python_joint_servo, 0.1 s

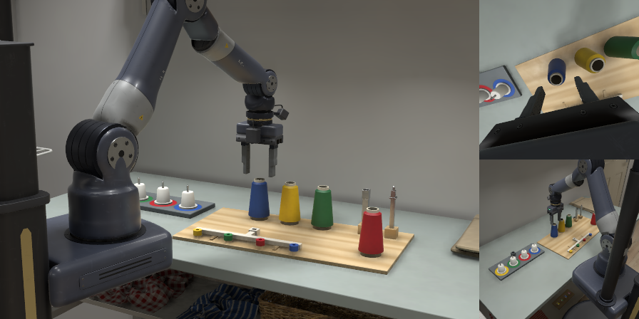R joints -1 41 80 0 59 -12, 548 5 139, -1 0 -100, 22 -97 0, 62. Torso joints 462. Camera -758 -1106 544, 73 65 -21, 67 -74 0
arm.servo_j([-0.010, 0.713, 1.399, -0.003, 1.035, -0.212])
arm.gripper.move(0.062)
torso.move(0.462)

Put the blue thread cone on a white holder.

arm.servo_j([-0.015, 0.733, 1.389, -0.003, 1.025, -0.208])
